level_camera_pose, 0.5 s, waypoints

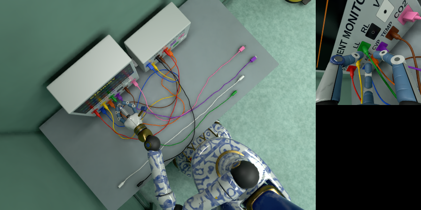R -187 1157 84, -63 31 71, 20 95 -24, 26, tips 0 -21 147, 19 10 147, -19 11 147. Base. Camera 1274, 0 100 8, 100 0 0
R453789271437531571520595476026t500500500i500500500m500500500 B500500500

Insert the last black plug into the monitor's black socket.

R465789239425558530554581477025
